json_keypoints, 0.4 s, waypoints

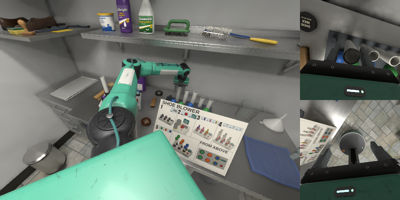R 499 -39 358, 0 0 -100, 0 -100 0, 110. L 637 652 142, 19 22 -96, 74 -67 0, 55. Base. Head 65 40. Camera 92 79 656, 32 69 -65, 91 -42 0
{"right": {"points": [499.5, -38.6, 477.9, 499.3, 26.2, 357.8, 499.3, -103.8, 358.1]}, "left": {"points": [613.3, 626.1, 257.0, 664.3, 626.8, 142.1, 608.8, 677.2, 142.2]}, "base": [0.0, 0.0, 0.000], "head": [1.133, 0.703]}

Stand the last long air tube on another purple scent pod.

{"right": {"points": [499.4, -38.0, 478.0, 499.3, 26.9, 358.0, 499.3, -103.1, 358.1]}, "left": {"points": [613.3, 626.3, 257.2, 647.5, 642.3, 142.3, 625.7, 662.1, 142.4]}}
